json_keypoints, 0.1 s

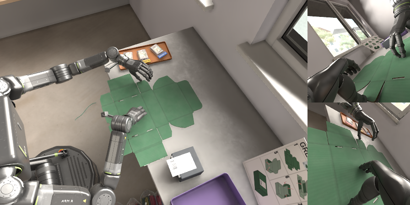R 594 -26 773, 4 0 -100, 74 67 3, 96, tips 15 -15 122, 21 106 124, 3 110 124, -13 107 122, -28 104 102. L 734 169 813, 41 -56 -72, -42 59 -69, 69, tips 8 0 123, 21 -84 125, 4 -85 125, -12 -86 122, -28 -87 109. Base. Camera 480 -507 1817, 21 45 -87, 92 -40 1
{"right": {"points": [588.9, -26.0, 893.0, 550.9, -65.2, 771.4, 636.8, 12.7, 774.7], "thumb": [15.1, -14.8, 122.1], "index": [21.0, 106.1, 124.1], "middle": [3.0, 110.3, 123.6], "ring": [-12.5, 106.7, 121.6], "little": [-28.1, 104.4, 102.2]}, "left": {"points": [685.0, 235.7, 899.9, 715.5, 195.0, 782.4, 752.6, 142.5, 843.9], "thumb": [8.2, -0.5, 123.4], "index": [20.9, -84.3, 125.2], "middle": [4.0, -84.7, 125.1], "ring": [-12.4, -85.5, 121.6], "little": [-28.0, -86.7, 109.1]}, "base": [0.0, 0.0, 0.000]}

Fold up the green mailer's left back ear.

{"right": {"points": [590.6, -29.0, 874.2, 549.9, -66.5, 753.7, 633.1, 9.5, 754.7], "thumb": [16.6, -3.5, 125.1], "index": [21.1, 105.6, 124.3], "middle": [5.0, 106.4, 125.7], "ring": [-12.6, 106.7, 121.6]}, "left": {"points": [686.6, 212.9, 922.7, 717.1, 170.6, 808.5, 749.4, 125.7, 857.7], "thumb": [19.2, -12.2, 124.4], "index": [20.9, -84.7, 125.1], "middle": [4.0, -84.8, 125.1], "ring": [-12.4, -85.4, 121.6], "little": [-27.6, -87.4, 109.2]}, "base": [0.0, -0.1, 0.000]}
